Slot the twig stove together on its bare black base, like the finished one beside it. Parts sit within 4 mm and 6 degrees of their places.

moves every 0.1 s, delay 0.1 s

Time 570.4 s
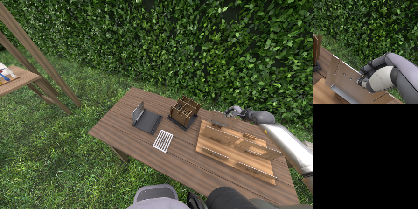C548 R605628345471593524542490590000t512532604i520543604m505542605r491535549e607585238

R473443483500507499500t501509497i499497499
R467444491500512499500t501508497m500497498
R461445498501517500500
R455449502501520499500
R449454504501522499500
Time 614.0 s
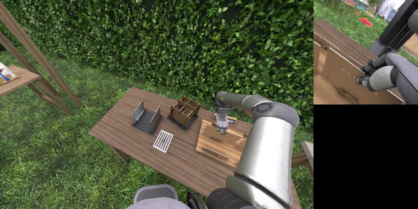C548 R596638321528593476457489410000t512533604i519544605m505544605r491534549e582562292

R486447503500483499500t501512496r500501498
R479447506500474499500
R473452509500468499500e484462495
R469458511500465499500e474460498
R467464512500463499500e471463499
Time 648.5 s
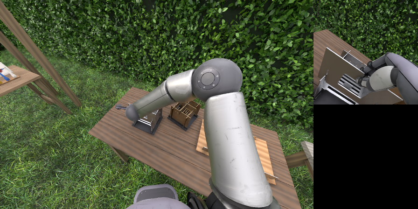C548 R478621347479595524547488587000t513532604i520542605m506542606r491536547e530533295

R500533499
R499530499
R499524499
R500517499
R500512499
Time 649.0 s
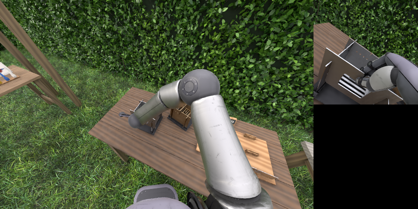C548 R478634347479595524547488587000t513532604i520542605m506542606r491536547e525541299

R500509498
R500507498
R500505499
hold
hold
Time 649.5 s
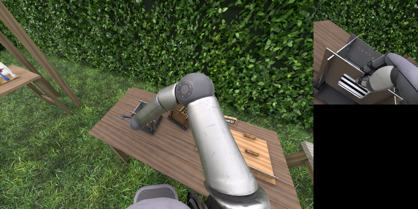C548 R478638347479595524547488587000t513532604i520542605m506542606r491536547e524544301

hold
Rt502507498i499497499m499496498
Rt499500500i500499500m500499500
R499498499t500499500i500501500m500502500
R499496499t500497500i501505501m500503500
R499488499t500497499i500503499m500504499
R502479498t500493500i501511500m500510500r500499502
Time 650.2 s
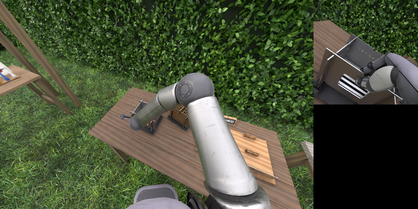C548 R478638347479595524547488587001t513530605i521543606m506544606r491536547e524544301

R514472493t500488500i500515500m500515500r500499504
R528471486t500492500i499513500r500499504
R545478479r500499505
R556488474500501500500r500499504
R562496471500505500500i500501500m499500500r500499503
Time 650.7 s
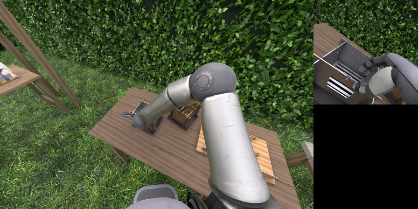C548 R485628343479595525547488587027t513520604i520558606m506560606r492535552e532535297

R562500470500512499500i500501500r500500502
R558502471501521499500
R554503473502530498500
R550504475503536498500
R547504476504538498500
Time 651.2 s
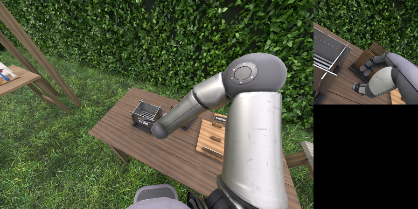C548 R511628331484594529564487576028t513519604i520560605m505560606r492534555e544529293

R546504477504539498500
R545504477503539497500e505510507
R545504478503539497500
R544505478503538498500
R545505478504538498500
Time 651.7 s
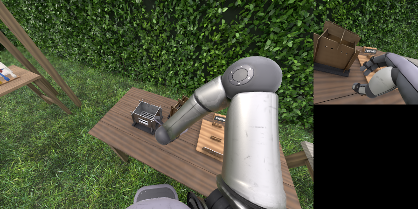C548 R532630322506593537594482529028t513519604i520560605m505560606r492534555e546532295

R545505478504538498500
R545505478503538498500
R544505479503538498500
R544506479503538498500
R545506479503538498500
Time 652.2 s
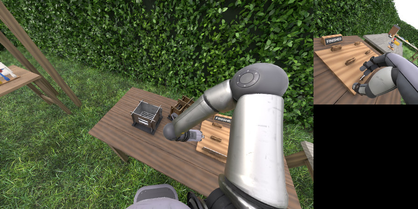C548 R552632312528591532594480474028t513519604i520560605m505560606r492534555e554536296

R545506479503538498500
R545506480504538498500
R545506480504538498500
R545507480503538498500
R546507480503538498500
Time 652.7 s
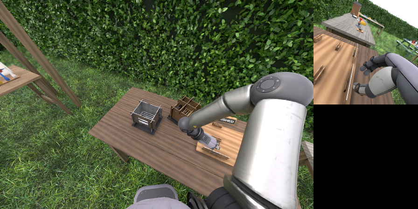C548 R572635303544588516565481426028t513519604i520560605m505560606r492534555e568539293

R546507480503538498500
R546507480504538498500
R546508480504538498500
R546508480504537498500
R547509480503537498500
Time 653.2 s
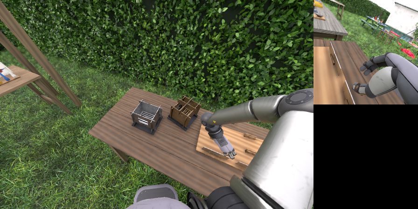C548 R592638294549587493514484402028t513519604i520560605m505560606r492534555e583544284

R549510478503537498500
R552512477503535498500
R555514475503526499500
R554516475502516499500
R544519479501508499500
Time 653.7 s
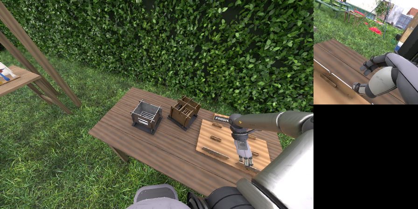C548 R613643284541587473463489408028t513519604i520560605m505560606r492534555e595551274

R530519485
R516514492
R506507497
hold
hold
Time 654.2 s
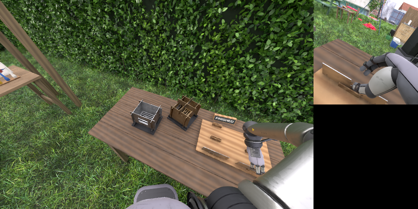C548 R626650278540587471457490411028t513519604i520560605m505560606r492534555e599558271

hold
hold
hold
R498499500
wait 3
R499505501t500504500i500495500m500495500
R499512501t500505500i500494500
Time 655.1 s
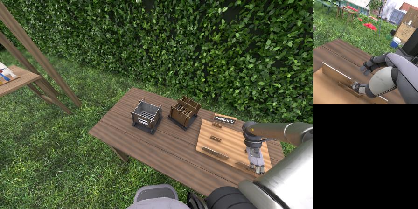C548 R626650278540587471457490410028t513519604i520559605m505559606r492534555e599558271

R499518501499500500500i500494500m500494500
R499520500t500504500i500494500m500494500
R499517500t500503500i500494500m500494500
R499513500t500503500i500494500m500494500
Rt499504500i500494499m500494499
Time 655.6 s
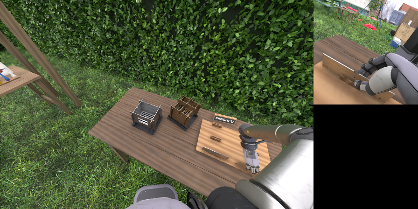C548 R626657279540587470457489410012t513526604i520550606m505550606r492534555e599564273

Rt499504500i500494499m500494499
Rt500504500i500495500m500495500
Rt500505500i499500500
Rt500505500m500501500
Rt500505500i500501499
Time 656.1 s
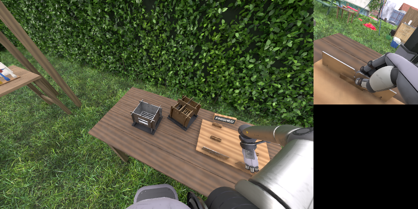C548 R626658279540587470457489410000t513532605i520545606m505544606r492534554e599566274

Rt500502499i500497499m500497498
Rt501506498i499494499m500494498r500499500
Rt501511495i498492497m500492496r500500498
Rt501514494i498492497m499492496r500500498
R499496500r500500498
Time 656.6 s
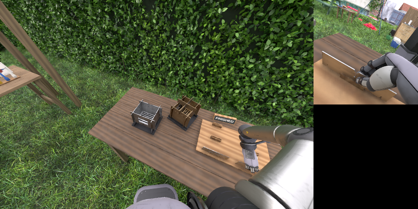C548 R626659279539587470457489410000t513533604i520543605m506543605r492534553e599566274

R499487500m499493497r500500498
R493476503t501511496i499494498m500494497r500500498
R483466509t501509497i499495498m500495498r500500498
R470462516r500500498
R458461522500500500500t501511496r500501498
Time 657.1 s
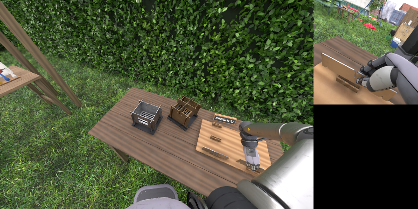C548 R623651281540587471457489410000t512533604i520543605m505543605r492534550e598561272

R451464526500497500500t502512496i499495498m500494497r500501498
R446467528500492500500t502514495i498494498m500493497
R446471528499484500500r500501499
R448474526500475500500i498493497m499493496
R451477524500468500500r500501499
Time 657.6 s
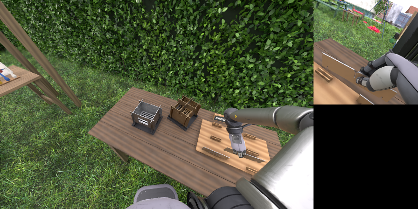C548 R602637292543587476468489406000t513533604i519544606m506543606r492535547e592549276

R454479522500464500500
R455481521500463499500
R456483520499463499500
R456483521499463500500
R456484521500464500500e472485511
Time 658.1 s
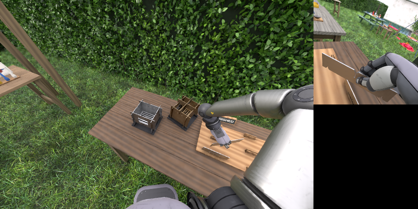C548 R584629303550586501520489403000t513533604i520543605m505542605r492536547e580539284

R456484521500464500500
R456484521500464500500
R457485521500463500500
R457485521500463500500
R457486521500463500500
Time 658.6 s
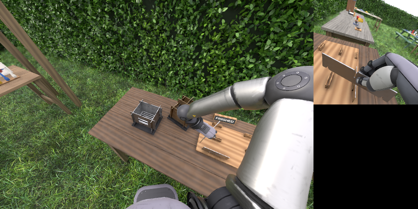C548 R565622313543586526568489427000t513533604i520543605m505542605r492536547e567533288

R457486522500463500500
R457487522500463500500
R457487523500463499500
R457488522500463499500
R457489523500463499500
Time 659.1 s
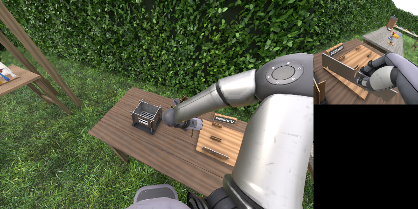C548 R547617324523586545596488473000t513533604i520543605m505542605r492536547e557528289

R457490523500464500500
R457490524500463500500
R457491524500463500500
R457492524500463500500
R457493524500463500500
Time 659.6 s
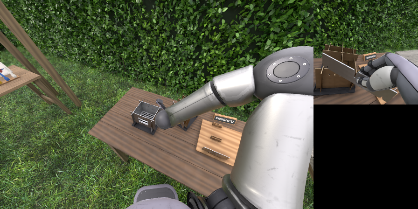C548 R528613335497587550596487527000t513533604i520543605m505542605r492536547e553525287

R457494525500463500500
R457495526500463500500
R457497526500463500500
R455500527500464500500
R452504529500465500500
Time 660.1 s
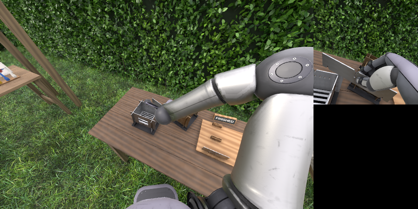C548 R509611345472587541568487573000t513533604i520543605m505542605r492536547e553525287

R450512530500471500500
R451522528500480501500
R460529522500489501500t501515494i499494498m499494497
R474532514
R487526507
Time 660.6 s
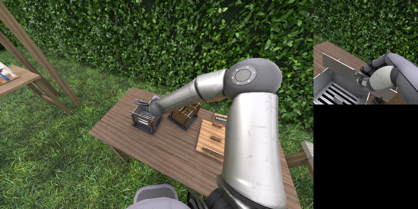C548 R490619356461587529540488591000t513533604i520544605m505543605r492536547e547533295

R495516502
hold
hold
hold
R500499499
hold
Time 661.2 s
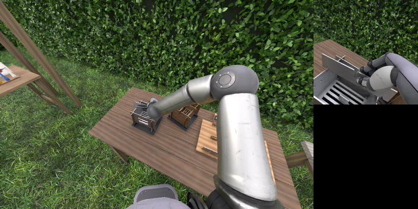C548 R487625358460587529539488591000t512533604i520543606m504543605r492536547e544538299

R501499499
hold
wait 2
R499500498501501502500
R498501498502502504500
R498502497503502505500
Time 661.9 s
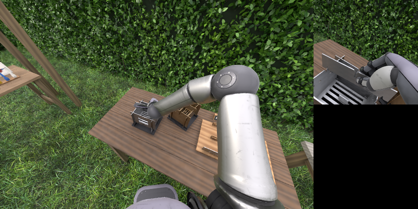C548 R488625358460587529540488591000t512533604i520543606m504543605r492536547e544538299

R498504498502502504500
R499507498502502503500
R499511498
R499512499
R499511499500500500500
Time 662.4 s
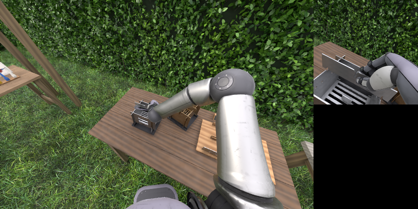C548 R487627357456583533543487589000t512533604i520543606m504543605r492536547e545542301

R499510499
R500508499
R500505499i498493497
R500502499
hold
